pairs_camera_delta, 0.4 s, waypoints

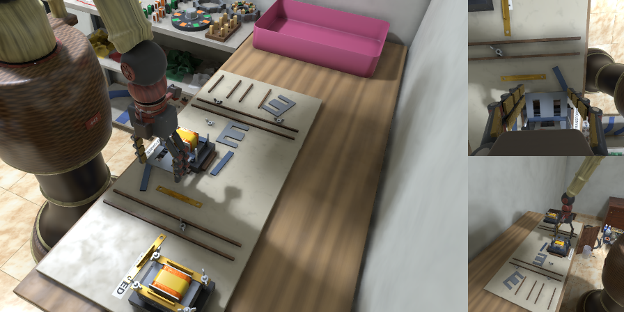R -175 22 829, -4 69 72, -90 -33 27, 95. Base. Camera 692, 4 -69 -72

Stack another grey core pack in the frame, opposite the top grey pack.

position x=+2 y=-1 z=+2 rotation rx=+0.1 ry=+0.0 rz=+0.0 grip=-11 | base forward=+0 left=+0 turn_left=+0.0
